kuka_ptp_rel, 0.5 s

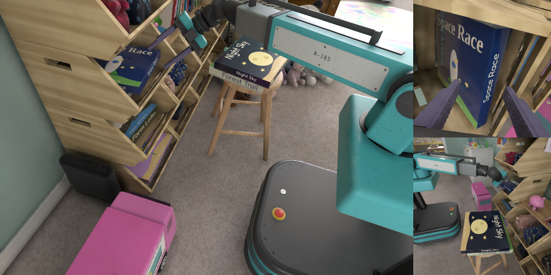R joints 29 85 107 51 -65 28, 773 -185 626, 66 44 -61, -63 -11 -77, 74. Torso joints 326. Camera 349 596 1157, 18 -66 -73, -94 -34 7

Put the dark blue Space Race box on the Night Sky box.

PTP_REL {A1 -2.44, A2 -2.94, A3 34.5, A4 2.30, A5 4.66, A6 -2.11}
GRIP(79.9)
